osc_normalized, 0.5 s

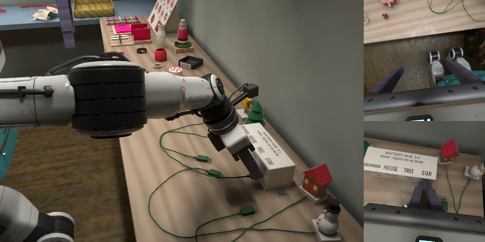R 666 -130 48, 51 -1 -86, -2 -100 0, 15. L 282 231 299, 0 0 -100, 0 -100 0, 128. Base. Camera 337 -700 568, 22 83 -51, 97 -26 0

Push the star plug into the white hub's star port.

[0.000, 0.000, 0.000, 0.000, 0.000, 0.000, 0.58, 0.000, 0.000, 0.000, 0.000, 0.000, 0.000, -1.00, 0.000, 0.000, 0.000]
